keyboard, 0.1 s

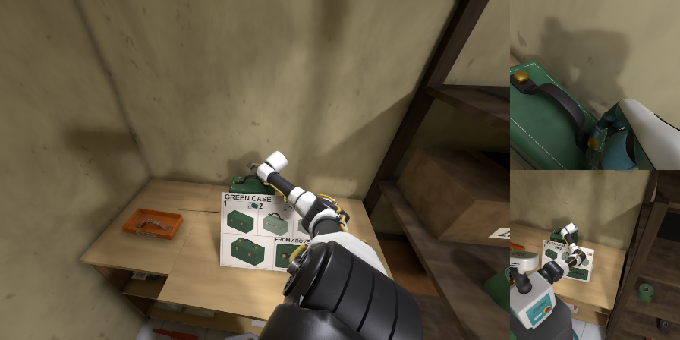R 64 626 728, 0 100 0, -6 0 100, 4, tips 11 33 123, 17 60 124, 6 44 66, -9 40 59, -21 40 53. Base. Head -54 37. Camera 1568, 0 60 80, 100 0 0

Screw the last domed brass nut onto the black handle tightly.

> e4 x4
